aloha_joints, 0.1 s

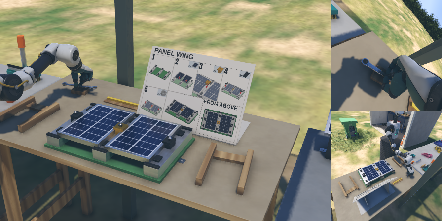R joints 48 17 56 15 -66 -5, 662 -396 27, 0 0 -100, 100 -10 0, 2, tips 18 34 106, 19 58 108, 7 44 69, -10 41 62, -22 40 56. Torso joints 340. Base. Camera -926 -1090 811, 87 17 -47, 20 -98 2
[0.840, 0.299, 0.973, 0.260, -1.147, -0.080, 0.02, 0.018, 0.034, 0.106, 0.019, 0.058, 0.108, 0.007, 0.044, 0.069, -0.010, 0.041, 0.062, -0.022, 0.040, 0.056, 0.340, 0.000, 0.000, 0.000]

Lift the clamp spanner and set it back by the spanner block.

[0.861, 0.308, 1.029, 0.259, -1.224, -0.069, 0.00, 0.018, 0.040, 0.103, 0.020, 0.052, 0.105, 0.007, 0.044, 0.067, -0.010, 0.042, 0.060, -0.022, 0.040, 0.054, 0.340, 0.000, 0.000, 0.000]
